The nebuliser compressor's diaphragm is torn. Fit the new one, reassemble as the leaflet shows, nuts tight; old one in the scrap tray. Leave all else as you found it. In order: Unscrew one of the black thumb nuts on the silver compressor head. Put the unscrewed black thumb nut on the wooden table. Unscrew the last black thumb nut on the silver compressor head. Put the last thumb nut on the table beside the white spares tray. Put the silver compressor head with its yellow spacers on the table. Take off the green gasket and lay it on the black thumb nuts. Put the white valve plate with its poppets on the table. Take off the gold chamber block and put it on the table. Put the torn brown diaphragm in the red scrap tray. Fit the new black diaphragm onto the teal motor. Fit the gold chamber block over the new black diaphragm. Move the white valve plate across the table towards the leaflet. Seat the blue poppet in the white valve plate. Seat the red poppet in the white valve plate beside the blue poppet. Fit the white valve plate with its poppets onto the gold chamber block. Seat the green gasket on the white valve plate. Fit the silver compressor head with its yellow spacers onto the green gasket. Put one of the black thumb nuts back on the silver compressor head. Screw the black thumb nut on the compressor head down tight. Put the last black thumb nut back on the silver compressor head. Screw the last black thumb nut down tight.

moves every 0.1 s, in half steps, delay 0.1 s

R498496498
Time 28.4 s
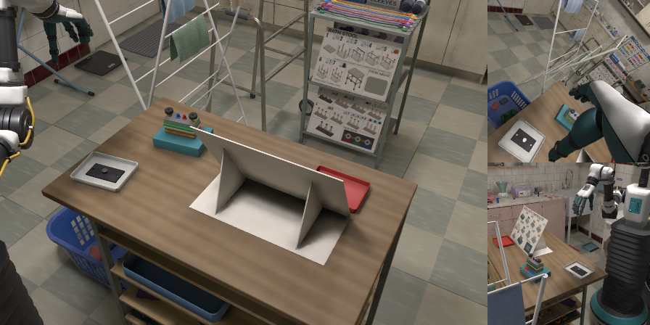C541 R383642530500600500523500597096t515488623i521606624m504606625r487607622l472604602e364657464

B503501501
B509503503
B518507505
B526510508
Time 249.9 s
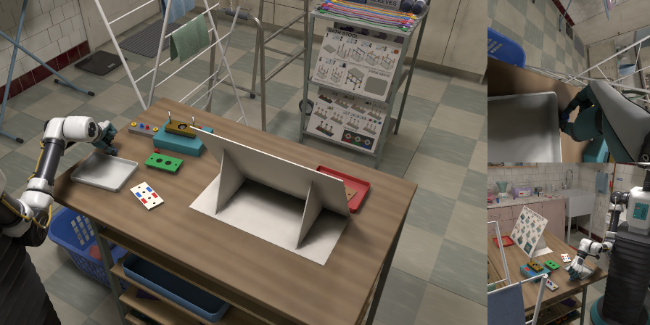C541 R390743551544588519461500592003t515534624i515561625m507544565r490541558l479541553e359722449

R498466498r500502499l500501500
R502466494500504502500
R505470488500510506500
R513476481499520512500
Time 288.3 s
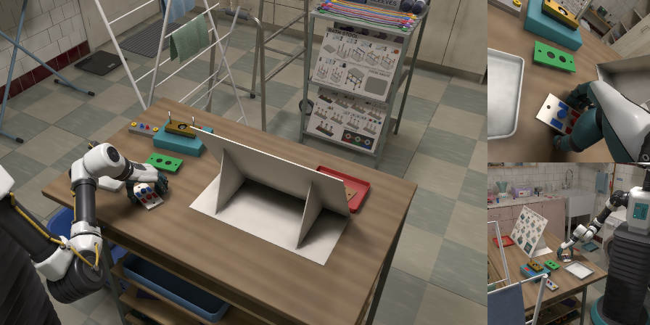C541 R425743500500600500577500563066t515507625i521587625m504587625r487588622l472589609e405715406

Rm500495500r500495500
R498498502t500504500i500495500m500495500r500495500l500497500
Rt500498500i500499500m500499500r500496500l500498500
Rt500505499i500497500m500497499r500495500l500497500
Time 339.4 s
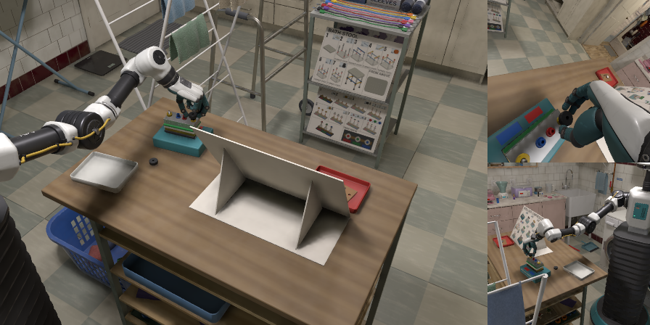C541 R457714561500600500600500505026t513525624i524567625m506566624r491541557l478541552e393677490

R498492494500430500500t501499500i500501500m500501500r500500502l501500501
R500492496500414500500i500502500m500502500r499500503l500500502
R500494498500398500500t501499500r500499503l500499503
R498496498500388500500t501499501m500502501r500498503
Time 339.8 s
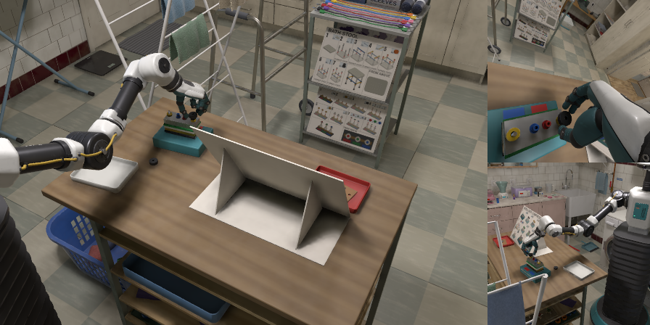C541 R457714561500600499584500554029t514524624i524569625m506568624r490541560l478541553e398688481

R498496498502388502500r500498503l501498503
R498496498502394502500r500500502l501499503
R498496498502408502500i500501501r500500502l501499503
R496496498502422502500
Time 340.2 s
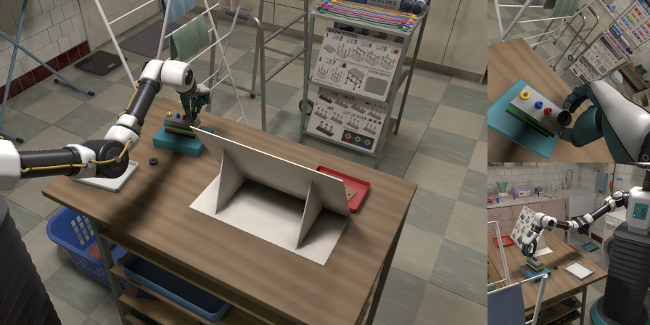C541 R457714561501600499523501597031t514523625i524570625m506570625r491539563l479539557e409687473

R498498498500428502500r500500502l500500502
R498498498500442502500t501506500i500494500m500495500r499501502
hold
R496496496502494500500t501502500i500498500m500499500r500501501
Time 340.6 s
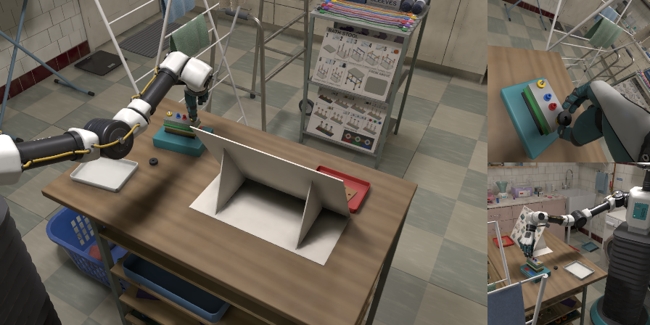C541 R457715561500600499479501598027t515525625i524567626m506567626r490539565l479539559e413675478

R496496496502504500500t500505498i500499499m500500499r500501500l500501499
R496496496500520500500t501510497i499498498m500498498r500501498l501501498
R498496498500548500500t501513496i499495498m500496498r500500497l501500497
R496496498500570500500r500500497l501500497
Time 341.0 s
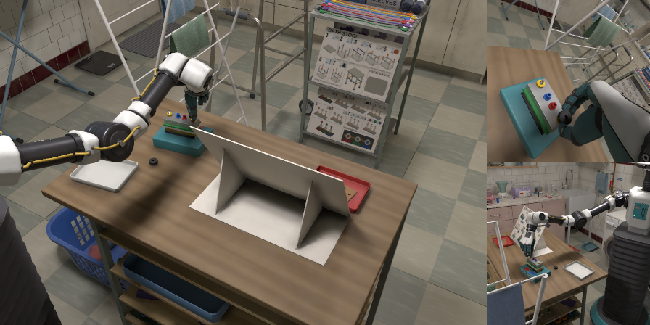C541 R457715561500600499487501599022t514528624i523565624m506565624r490541564l479540558e413676477

R494494498500584498500t502511497m500497499r500500497
R494494500500596498500i499495499r500500497l500500498
R496496502500604500500r500500497l500500498
R496496502502614500500t504511497l500500498
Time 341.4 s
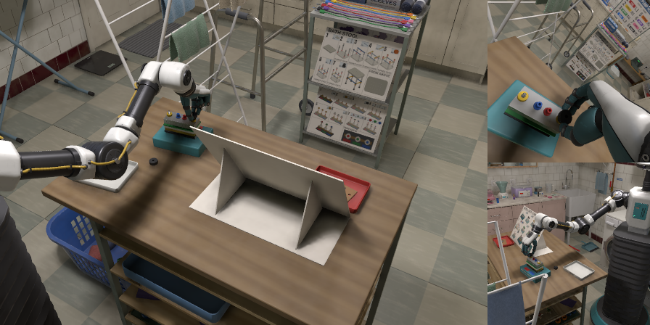C541 R457715560500600499546501589020t513529624i523564624m506564624r490540561l479539555e408688473

R496494500500618498500r500501497l500501498
R496494500500604496500l500501498
R496494502500588496500
R496494500500578498500t504510498i500496499r500501499
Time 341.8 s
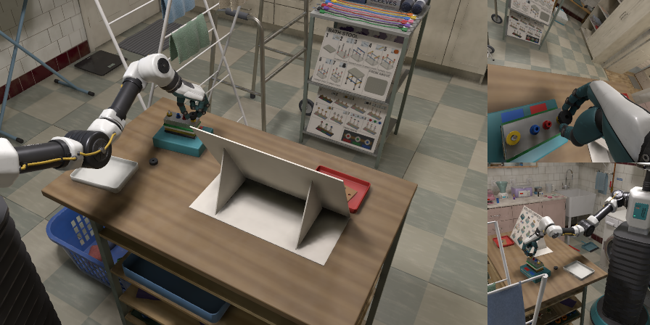C541 R457715560500600500594500533020t513529624i523564624m506564624r490541558l478540552e397687482

R496494500500556498500t502505499i500499500m500499500
R498492500t500499500i500501500m500501500r500500501l500500501
R498492500500504500500t500497500i500503500m500502500r500499501
R498494498500494500500i500503500m500503500
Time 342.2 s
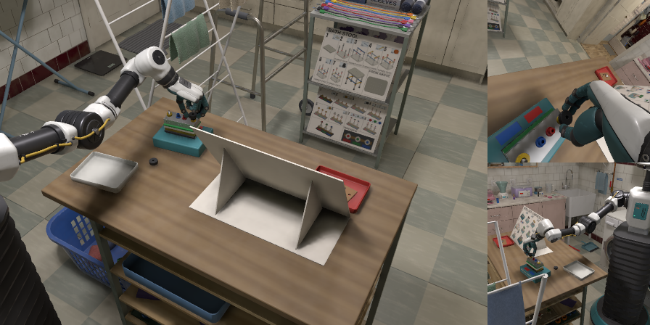C541 R457715561500600500600500502023t512527624i523565625m506565624r490541558l478541553e393677490

R498492498500474500500m500502500
R498494496500448500500t501499500
R498492496500428500500t501498500i500502500m500501500r500500503l501499502
R498492496500410500500t502498501m500502501r500500504l501499504
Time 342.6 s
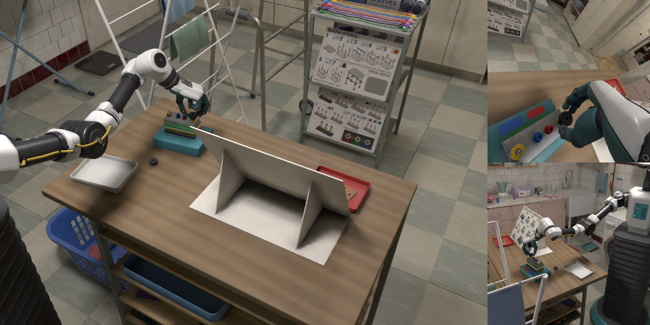C541 R457714561500600500596500527027t513525624i523567625m506568624r490541558l478540553e394682486

R498494496500394500500m500502501
R498496498502386500500i500501501m500502501r500500502l500500504
R498496498502388502500r500500502l500500502
R498496498502396502500l500500502
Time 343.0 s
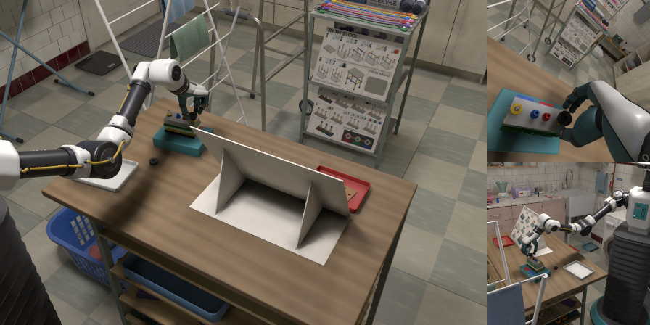C541 R457714561501600499553500585031t515524625i523570625m506570625r490540563l479539558e404690475

R498496498502412502500r500500502
R498498498502424502500r500500502
R498498498500428502500t500502500i500498500m500499500
R496498498500448500500t500506500i500494500m500495500
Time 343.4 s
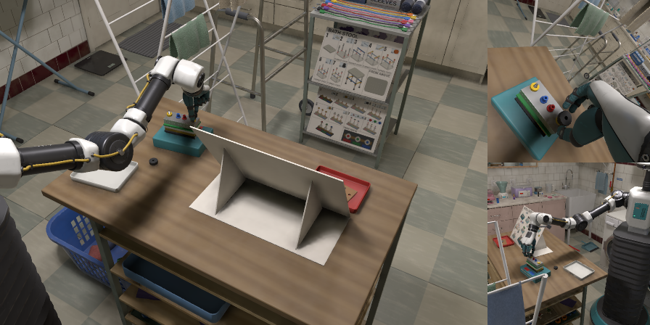C541 R457715561500600499494501600031t515524625i523570626m506570625r491540565l479539559e412682474

hold
R496496496502498500500t500502499i500499499m500498500
R498494496502504500500t501505498i500499499
R498496496500524500500t501510498i500497499m500499499r500500497l500500498
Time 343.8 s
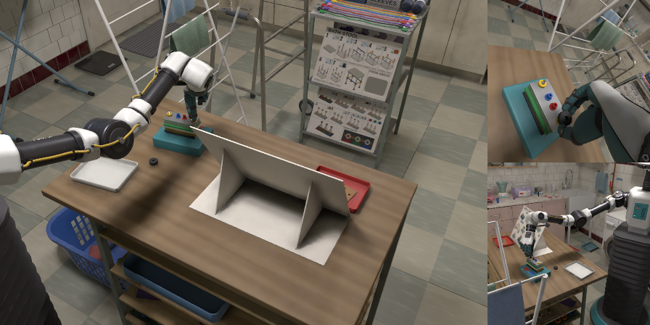C541 R457715561500600500479500598025t515526625i523565625m506566625r490540566l479539559e413675478

R498496498500554500500t501510498m500498499
R496496498500574500500t501508498m500499499l501500497
R494496498500588500500t502508498m500499499r500500497
R496496500500598500500t503509498i499496499l501501498
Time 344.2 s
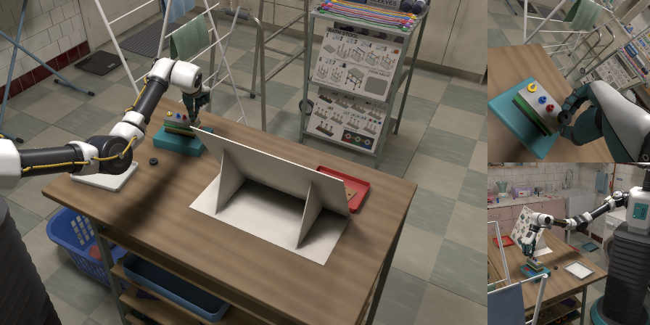C541 R457715560500600500517500599021t514529624i524564625m506565624r491540563l479539557e412684473

R496496502500606498500t503510497i499495498m500498499r499500497l500500498
R496496500500614498500t503511497m500497499r499500497l500500498
R498496500500614498500t503512497i499495499m500497500l500500498
R498496500500602498500r500501498l500501498
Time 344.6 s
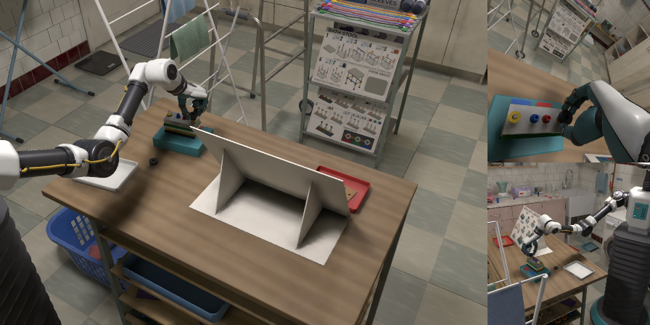C541 R457715561499600500579501561020t514529624i524564624m506565624r490540559l479540554e402690477

R498494500500588498500r500501498l500501498
R498496500498576498500t503510498i499496499
R498494498498550498500t501504499i500499499m500499499r500499500l500499500
R496494498500518498500t500499500i500501500m500501500r500499501l500499501
